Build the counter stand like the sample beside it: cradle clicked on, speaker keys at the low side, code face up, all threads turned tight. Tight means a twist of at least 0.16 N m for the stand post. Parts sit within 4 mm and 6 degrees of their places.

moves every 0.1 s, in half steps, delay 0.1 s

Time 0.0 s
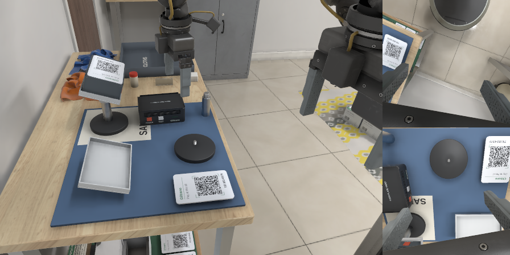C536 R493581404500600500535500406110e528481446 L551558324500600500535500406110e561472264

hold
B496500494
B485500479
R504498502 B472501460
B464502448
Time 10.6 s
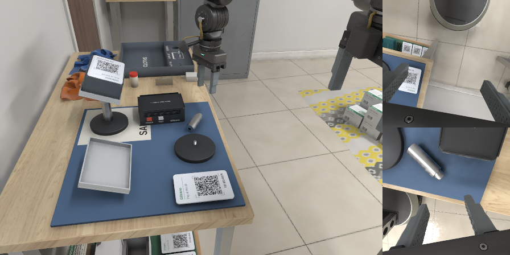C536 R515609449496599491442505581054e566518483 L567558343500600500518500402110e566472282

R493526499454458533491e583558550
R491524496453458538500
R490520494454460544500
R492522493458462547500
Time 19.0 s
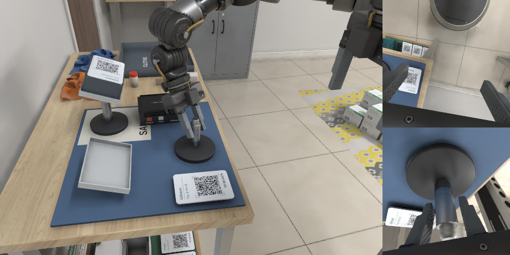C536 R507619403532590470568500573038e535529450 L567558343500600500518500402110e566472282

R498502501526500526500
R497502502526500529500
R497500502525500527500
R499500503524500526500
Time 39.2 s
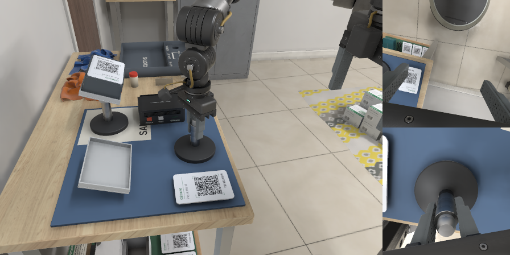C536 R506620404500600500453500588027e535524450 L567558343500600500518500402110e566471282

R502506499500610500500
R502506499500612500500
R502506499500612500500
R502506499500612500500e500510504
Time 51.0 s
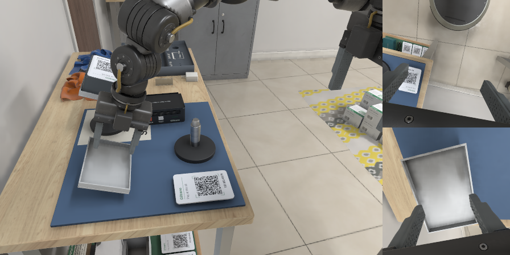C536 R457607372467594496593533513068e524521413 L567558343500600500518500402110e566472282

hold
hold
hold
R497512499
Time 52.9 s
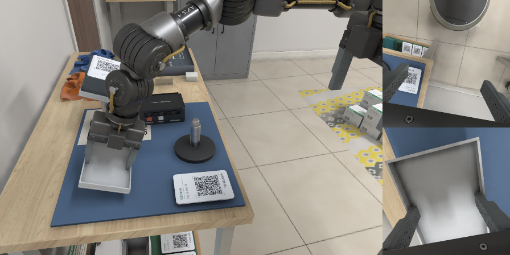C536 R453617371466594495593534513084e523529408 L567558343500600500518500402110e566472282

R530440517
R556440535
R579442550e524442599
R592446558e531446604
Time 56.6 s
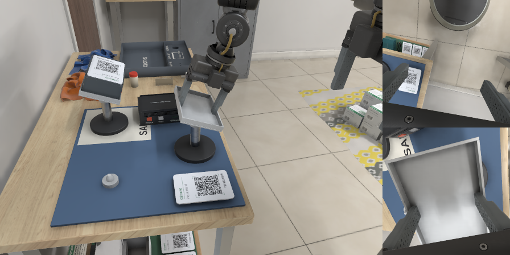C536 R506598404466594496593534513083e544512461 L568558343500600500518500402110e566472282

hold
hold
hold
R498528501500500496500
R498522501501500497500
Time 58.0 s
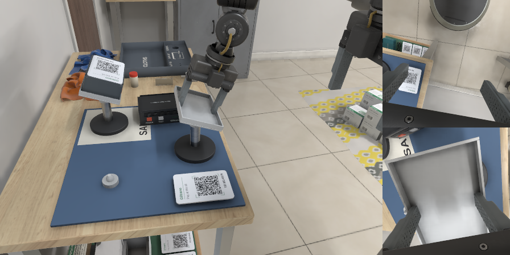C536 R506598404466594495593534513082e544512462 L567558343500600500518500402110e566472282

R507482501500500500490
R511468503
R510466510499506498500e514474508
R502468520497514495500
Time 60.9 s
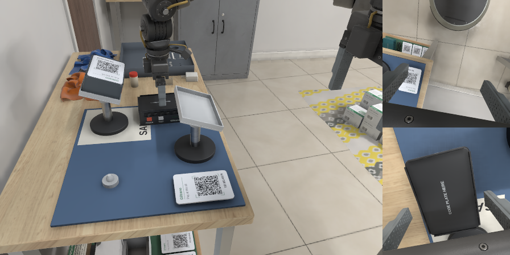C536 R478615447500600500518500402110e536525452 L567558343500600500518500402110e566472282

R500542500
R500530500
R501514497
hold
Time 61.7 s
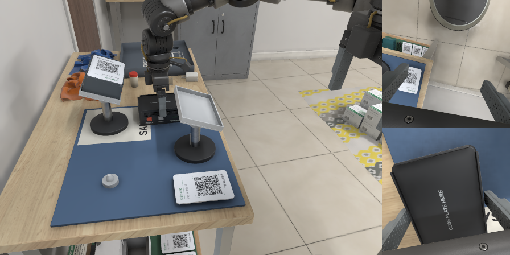C536 R478624447500600500518500402107e535530451 L567558343500600500518500402110e566472282

R500498500500500500494
hold
R500498500500500500494
hold
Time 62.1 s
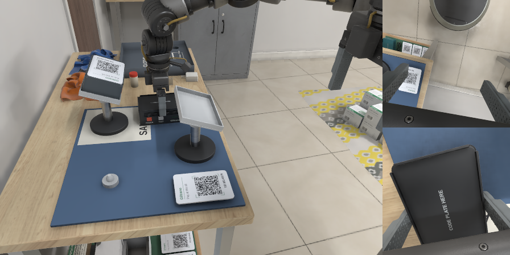C536 R478624447500600500518500402100e535530451 L567558343500600500518500402110e566472282

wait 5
R501496497
hold
hold
hold
R502476499
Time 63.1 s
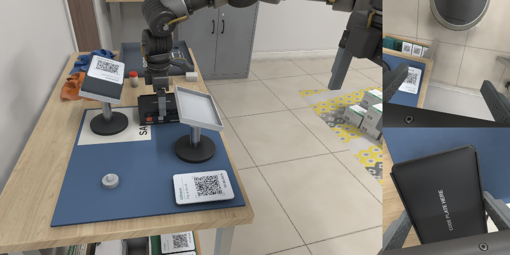C536 R478624447500600500518500402100e535530451 L567558343500600500518500402110e566472282

R502452499501498502500
R502420496499494503500e514446520
R508396493499490503500e519430521
R511380487499482507500e527424528
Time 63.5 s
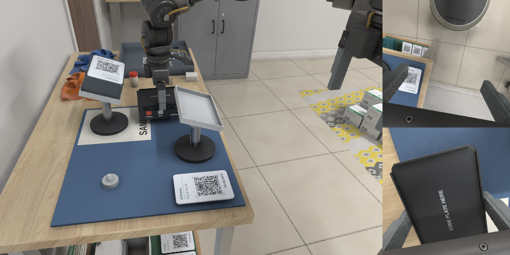C536 R478616447499600500519500402100e536525453 L567558343500600500518500402110e566472282

R517378481500472509500e535428533
R523382476500462512500e541432536
R527388471501456513500e546436536
R534404462503450514500e548448537
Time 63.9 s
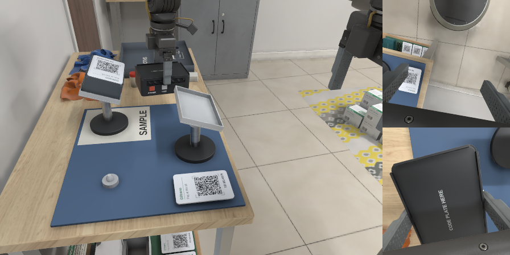C536 R481592443493600499537502407100e543510460 L567558343500600500518500402110e566472282

R537422456506446515500e544452528
R542448449505444513500e539458524
R546466444507444512500e535468522
R547484441509446511500e523484517
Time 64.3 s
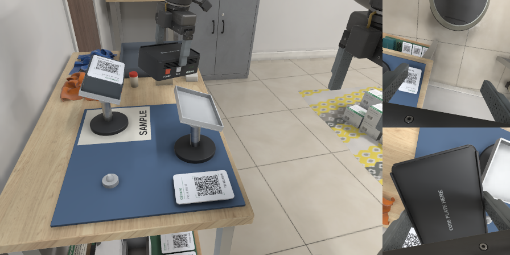C536 R489576435483599498568510427100e552500466 L567558343500600500518500402110e566472282

R549494440511444512500e516492512
R550502437511444512500e510494506
R551508436511446512500e504494500
R550514435513446511500e494498494
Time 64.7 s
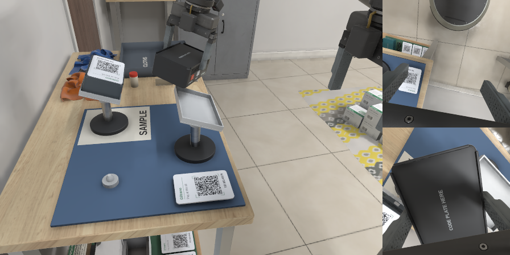C536 R498575423475597497589522460100e556497469 L567558343500600500518500402110e566472282

R550516435513446511500e488496486
R546522439512450509500e483494478
R540524445512456509500
R526524460508470507500
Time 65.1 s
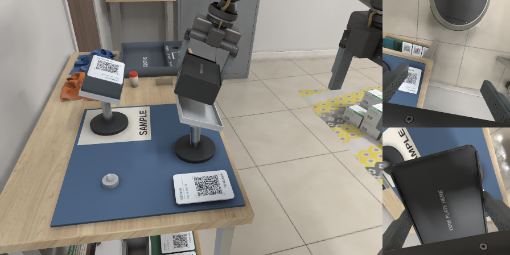C536 R509578410469595496595531497100e554496466 L567558343500600500518500402110e566472282

R512522477506482503500e479518487
R504514491e488516495
R501504497500498500500e497506499
R500498500
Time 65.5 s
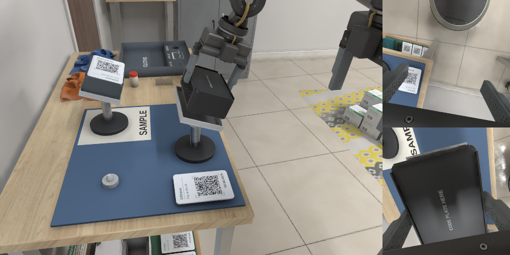C536 R512583404467594496593534513100e550499463 L567558343500600500518500402110e566472282

hold
hold
hold
hold
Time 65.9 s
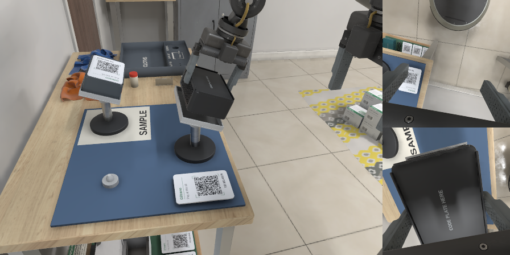C536 R512583404466594495593534513100e550499463 L567558343500600500518500402110e566472282

R500498500
R500498500
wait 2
R497508499
R496516500
R493520499
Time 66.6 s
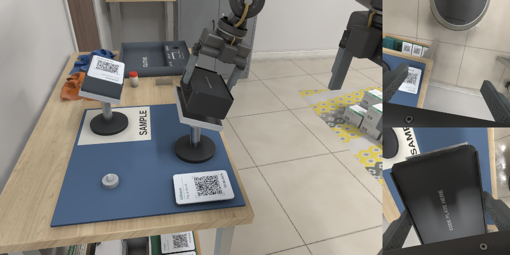C536 R511584404466594495593534513100e550499463 L567558343500600500518500402110e566472282

R493518499
R495516498
R496514498
R496508498
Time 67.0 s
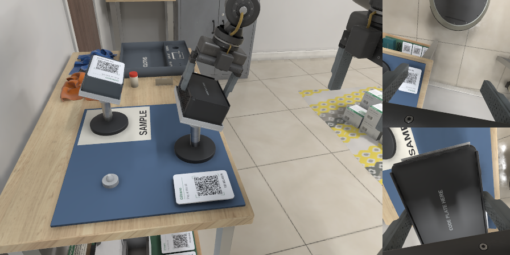C536 R510588404467594495593534513100e548502462 L567558343500600500518500402110e566472282

hold
hold
hold
R502500499500500500510
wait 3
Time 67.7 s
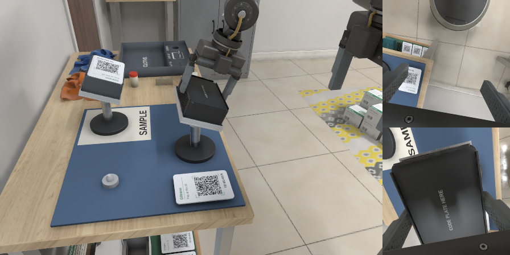C536 R509590404466594495593534513100e547503462 L567558343500600500518500402110e566472282

R500500500500500500500
hold
hold
hold
R504490500
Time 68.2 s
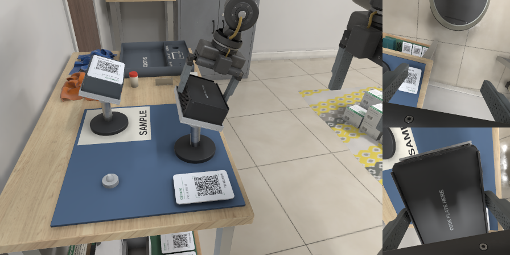C536 R509590404466594495593534513110e547503462 L567558343500600500518500402110e566472282

R510472501
R516456500
R520452495502496499500
R522456478506484494500
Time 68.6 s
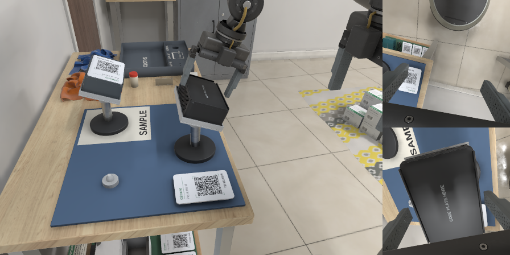C536 R512584404466594495593534513110e549500463 L567558343500600500518500402110e566472282

R521466456512468489500e485454453
R520476434516452484500
R519486420519442480500
R519494416518436479500
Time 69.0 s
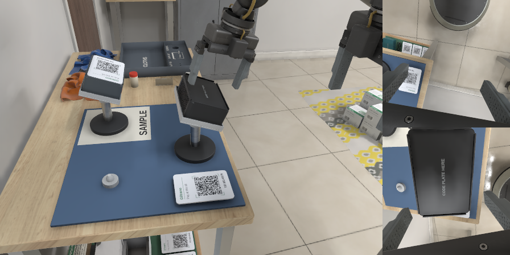C536 R516577395475597496589524540110e547492455 L567558343500600500518500402110e566472282

R516502418516436479500
R514510419512434481496
R509520422509434483500e466498416
R503532427506434483495e468510419
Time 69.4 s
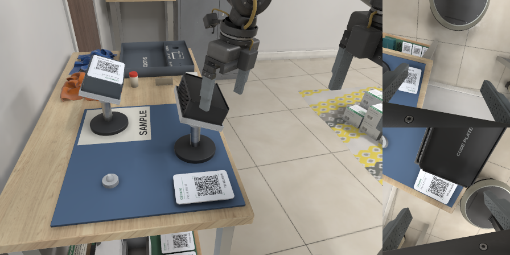C536 R519578378490599499563507577109e539489437 L567558343500600500518500402110e566472282

R495546434504434486500e468522424
R486566443501436490500
R480584456502438495500
R474600474501446497500
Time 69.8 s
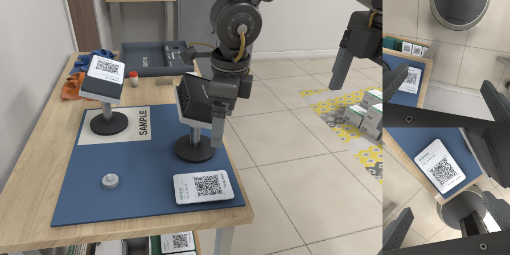C536 R518589365500600500523500597105e532493421 L567558343500600500518500402110e566472282

R468608488500452500500
R471610502498462501500
R477606508498472501500e481568488
R485588511499484503500
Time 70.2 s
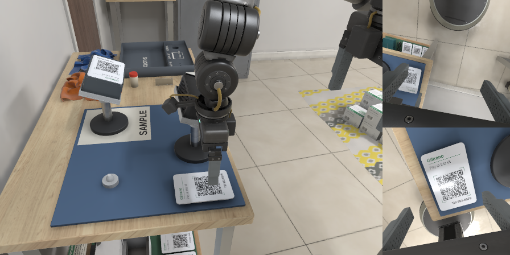C536 R512611363501600500491500600105e526507413 L567558343500600500518500402110e566472282

R492564507
R499536503
R501516502500500500500
hold
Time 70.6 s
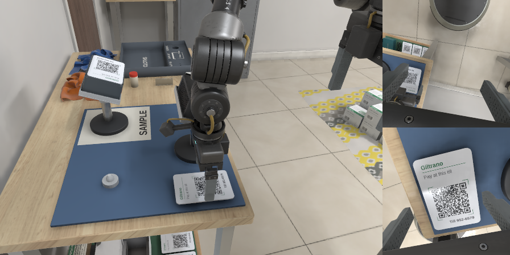C536 R511623364500600500486500599105e524517411 L567558343500600500518500402110e566472282

hold
hold
R495514498
R491530500
R497530506
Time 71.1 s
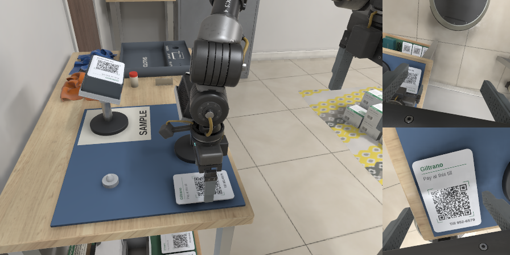C536 R510625364500600500486500599105e524518411 L567558343500600500518500402110e566472282

R501518511
R503516510
R503520505
R501516502
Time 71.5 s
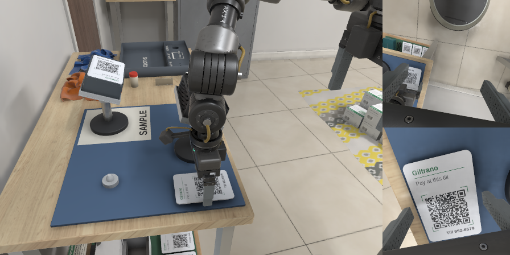C536 R510629365500600500486500599105e523521412 L567558343500600500518500402110e566472282

hold
hold
R500498500500500500497
hold
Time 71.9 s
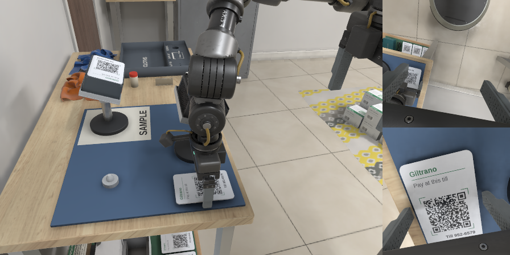C536 R510631366500600500486500599105e523523412 L567558343500600500518500402110e566472282

hold
R500500500500500500497
hold
R500500500500500500497
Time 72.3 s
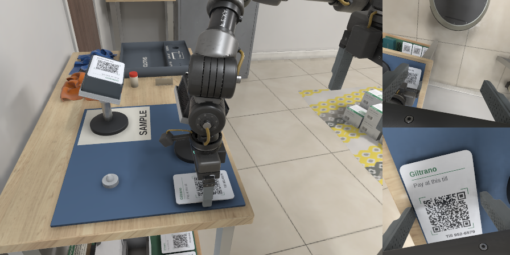C536 R510631366500600500486500599099e523523412 L567558343500600500518500402110e566472282

hold
R502500499500500500497
hold
R502500499500500500497
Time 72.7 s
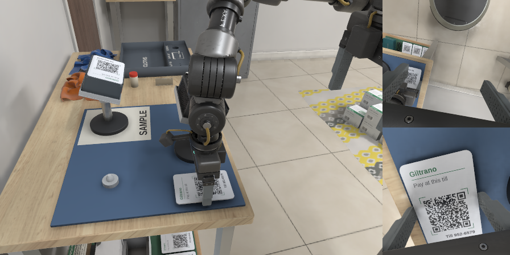C536 R510631366500600500486500599093e523523412 L567558343500600500518500402110e566472282

R500500500
R500500500500500500497
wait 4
R500478500
R501454497
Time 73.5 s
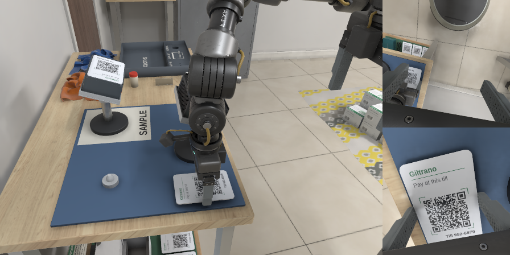C536 R510631366500600500486500599091e523523412 L567558343500600500518500402110e566472282

R504422491499494503500
R507400484499488503500e513424502
R511382482499480503500e520406498
R515376482501472502500
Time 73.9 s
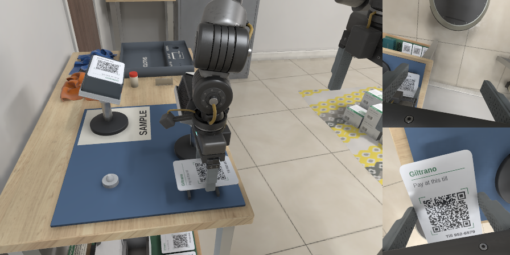C536 R511614364499600500481500598091e525513413 L567558343500600500518500402110e566472282

R517376490500462504500
R518380504502454508500
R516396521503448510500
R514410533503446510500
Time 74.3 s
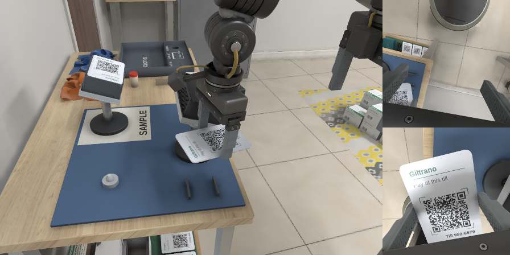C536 R514589363494600500454498589091e531494415 L567558343500600500518500402110e566472282

R510434547503446510500e541444553
R507454558504444511500
R503468567506442515500
R501480571508444514500
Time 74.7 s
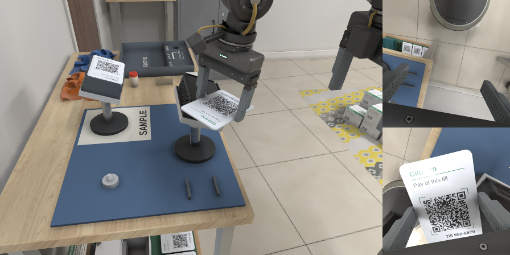C536 R516576373486599498424490564091e539481426 L567558343500600500518500402110e566472282

R497490573509446516500
R497496575511444515500
R495504576511444515500e526530586
R493508577513446515500e527540588
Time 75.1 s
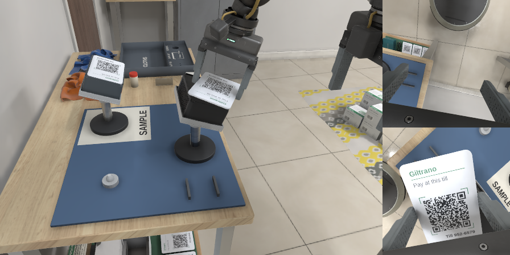C536 R516574388476597497407478528091e546481441 L567558343500600500518500402110e566472282

R492514576513450515500e528540578
R491518569513454515500e531534567
R490522547510466510500e518532547
R491524526507480505500e503532526
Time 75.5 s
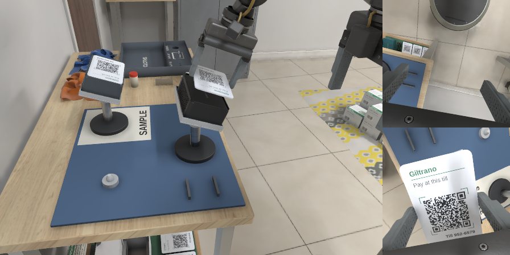C536 R514578403467594495406467493091e552488458 L567558343500600500518500402110e566472282

R495516507e495524512
Re498512504
hold
hold
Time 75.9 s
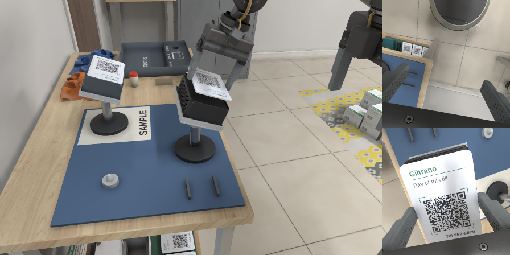C536 R513581405467594495407466488091e552494462 L567558343500600500518500402110e566472282

R500498500
R497504499501500502500
R493516499501502502500
R490522499
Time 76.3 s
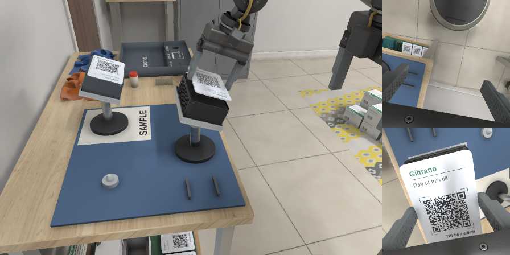C536 R513581405466594496407466488091e552494462 L567558343500600500518500402110e566472282

R490520499
R495512498
hold
R500500500
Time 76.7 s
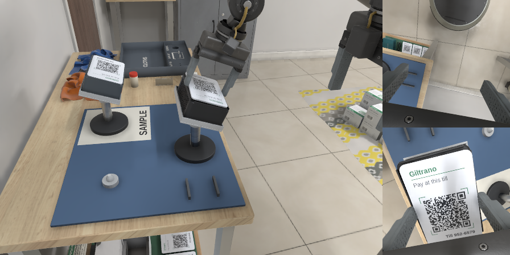C536 R511585404466594496407466488091e550496461 L567558343500600500518500402110e566472282

hold
hold
R500500500500500500511
hold
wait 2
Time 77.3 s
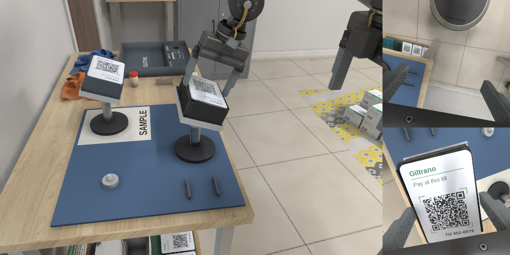C536 R511585405466594496407466488102e550496461 L567558343500600500518500402110e566472282

R502498499
R507486501
R509472504
R504468516501500497500
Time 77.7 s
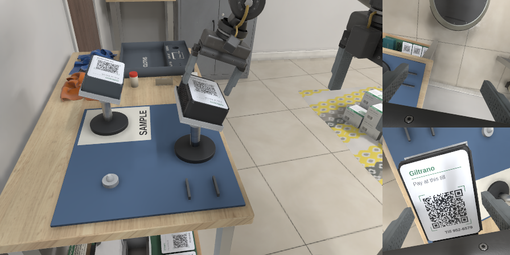C536 R512583405466594496407466488102e550496461 L567558343500600500518500402110e566472282

R495470532501500490500
R481474559502500483500e530494529
R469474579502500478500
R464472594504500475500
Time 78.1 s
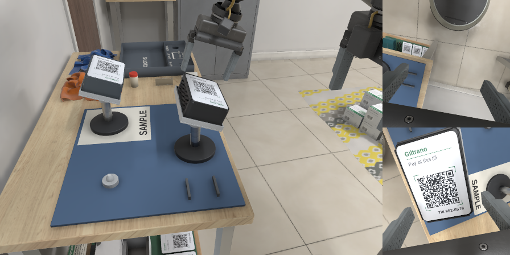C536 R510577413474596497404473488102e555494466 L567558343500600500518500402110e566472282

R464470599503500473500
R465470593503500473500
R468472585502502476500
R475478565504500482500
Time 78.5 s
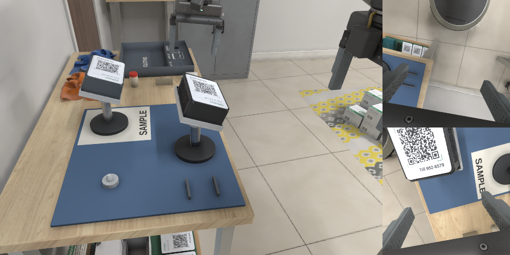C536 R502571433492600498401492488102e558493468 L567558343500600500518500402110e566472282

R483486544505500488500
R492494523
hold
hold
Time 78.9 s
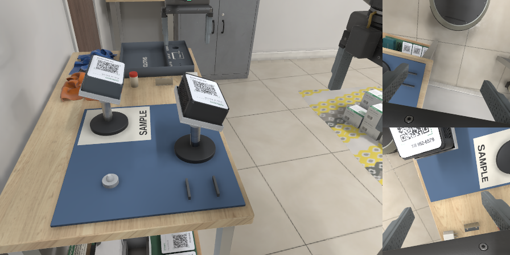C536 R499569441500600500401500488102e555491464 L567558343500600500518500402110e566472282

hold
hold
hold
hold
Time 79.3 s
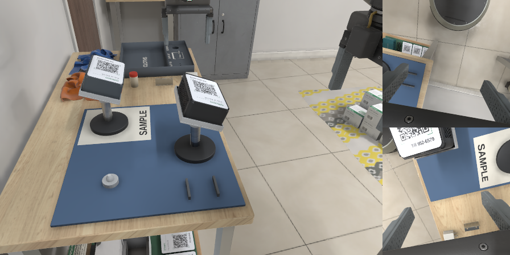C536 R499569441500600500401500488102e555491464 L567558343500600500518500402110e566472282

hold
hold
hold
hold
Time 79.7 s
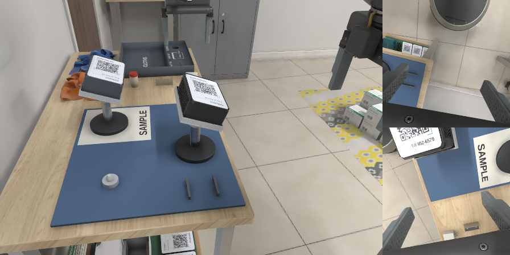C536 R499569441500600500401500488102e555491464 L567558343500600500518500402110e566472282

done
